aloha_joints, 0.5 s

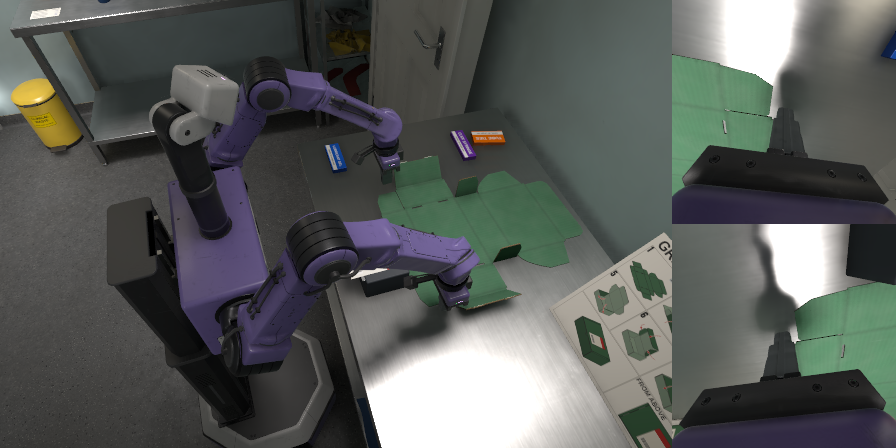R joints 155 -1 4 106 12 -52 21, 509 -218 941, 9 0 -100, 4 100 0, 0. L joints 152 -8 1 100 23 -55 12, 527 204 942, 9 0 -100, 4 100 0, 0. Torso joints 677. Base. Camera 135 -602 1891, 17 58 -80, 95 -30 -2
[2.658, -0.133, 0.021, 1.754, 0.395, -0.955, 0.204, 0.00, 2.708, -0.021, 0.067, 1.843, 0.211, -0.902, 0.368, 0.00, 0.677, 0.000, 0.000, 0.000]

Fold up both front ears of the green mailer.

[2.605, -0.148, 0.034, 1.773, 0.382, -0.867, 0.185, 0.00, 2.646, -0.040, 0.077, 1.855, 0.194, -0.813, 0.355, 0.00, 0.677, 0.000, 0.000, 0.000]
